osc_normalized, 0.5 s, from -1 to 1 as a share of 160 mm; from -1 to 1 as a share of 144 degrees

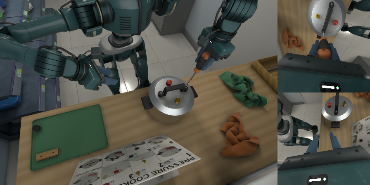R 366 -249 1128, -2 70 -71, 100 1 -1, 39. L 491 79 1162, -1 0 -100, -98 18 1, 33. Base. Camera 677 -347 1552, -41 31 -86, 51 86 7

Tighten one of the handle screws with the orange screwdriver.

[0.000, 0.000, 0.000, 0.000, 0.000, 0.000, 0.28, 0.012, -0.002, -0.102, 0.000, 0.001, -0.087, 0.99, 0.000, 0.000, 0.000]
